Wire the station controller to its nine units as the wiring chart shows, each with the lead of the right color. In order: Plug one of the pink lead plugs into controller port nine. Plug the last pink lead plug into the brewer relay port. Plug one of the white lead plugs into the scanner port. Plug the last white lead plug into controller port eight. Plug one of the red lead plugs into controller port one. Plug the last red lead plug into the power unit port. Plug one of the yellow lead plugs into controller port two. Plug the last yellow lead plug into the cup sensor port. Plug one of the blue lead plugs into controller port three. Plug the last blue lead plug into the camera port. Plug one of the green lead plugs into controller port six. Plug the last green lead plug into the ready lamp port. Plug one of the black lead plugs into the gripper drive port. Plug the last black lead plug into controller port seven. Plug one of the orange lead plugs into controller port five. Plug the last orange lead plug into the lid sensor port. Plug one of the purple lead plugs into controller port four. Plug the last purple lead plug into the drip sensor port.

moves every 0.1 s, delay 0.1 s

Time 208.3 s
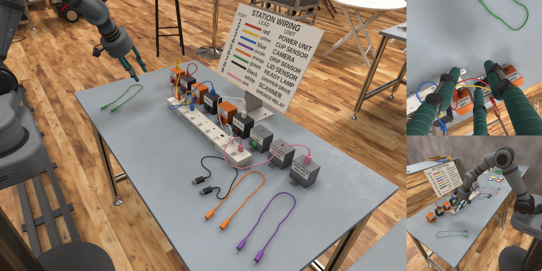C539 R432635520525587541414501551045e377539457

R484504517505468492500e502513498
R479505516504464492500
R477507515503462492500
R473507512502461493500
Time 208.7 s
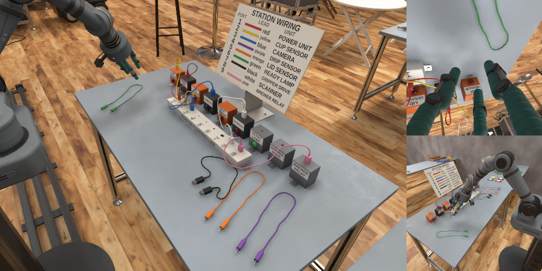C539 R425637528511582556401512503045e379544457

R471507508500461494500
R472508503498462494500
R475510499496463493500
R479510496494463492500
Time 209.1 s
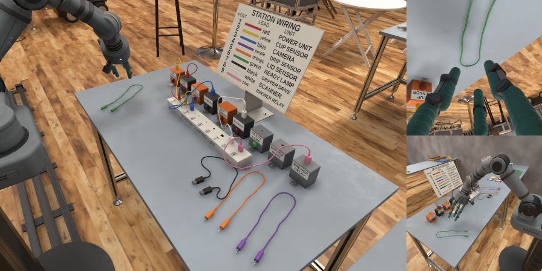C539 R414640530490583555413520455045e383547460

R482510492491464492500
R486510489490466492500
R489510487489467491500
R491510486489468490500
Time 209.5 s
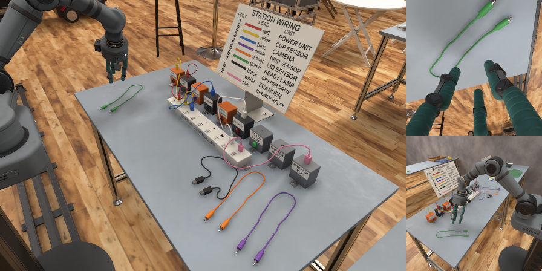C539 R406645527476591535452521415045e386549467

R493510484488469489500
R495510483488471489500
R498509484488473489500
R499509485489475490500
